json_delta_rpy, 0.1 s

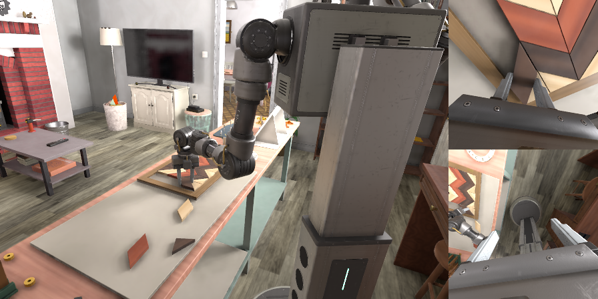R 316 -26 550, 0 0 -100, 0 -100 0, 110. L 337 475 47, 0 0 -100, 24 -97 0, 43. Base. Camera -700 415 621, 92 -9 -38, -9 -100 4

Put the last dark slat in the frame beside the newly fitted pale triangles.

{"left": {"position": {"x": 0.1, "y": 0.1, "z": -0.6}, "grip": 0.35}}
